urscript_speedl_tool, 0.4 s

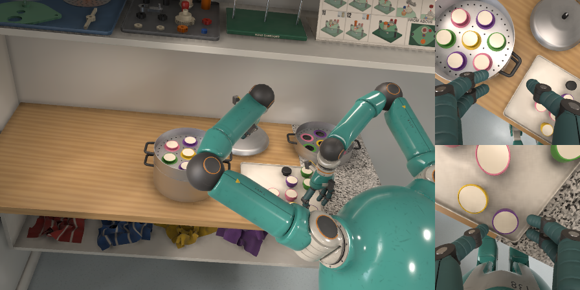R 430 1041 1070, 1 100 1, 82 -1 57, 54, tips 0 -36 146, 12 35 147, -12 35 147. L 140 858 1154, -20 91 37, 88 0 48, 53, tips 0 36 145, 12 -34 146, -12 -34 147. Base. Camera 1097, 6 61 79, 100 -10 0

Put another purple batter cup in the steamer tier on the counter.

speedl(in_tool([-0.003, -0.008, 0.041, 0.00, 0.00, 0.00]), a=5) # right
rq_move(146) # right
set_thumb([0.000, 0.000, 0.000]) # right
set_index([0.000, 0.000, 0.000]) # right
set_middle([0.000, 0.000, 0.000]) # right
speedl(in_tool([0.000, 0.000, 0.000, 0.00, 0.00, 0.00]), a=5) # left
rq_move(148) # left
set_thumb([0.000, 0.000, 0.000]) # left
set_index([0.000, 0.000, 0.000]) # left
set_middle([0.000, 0.000, 0.000]) # left
set_base([0.000, 0.000, 0.000])
